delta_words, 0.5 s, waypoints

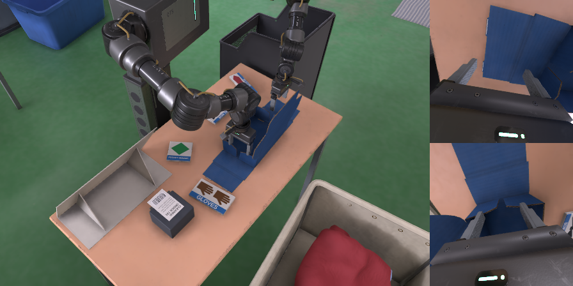R 91 1166 901, 0 100 0, -80 0 60, 77. L 286 1214 1203, -3 100 -4, -61 -5 -79, 100. Base. Camera 1252, -1 78 62, 100 1 0

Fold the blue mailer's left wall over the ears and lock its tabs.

R left 1 down 15 near 1 tipaway 0 open 6 L left 5 down 25 near 8 tipright 1 B500500500
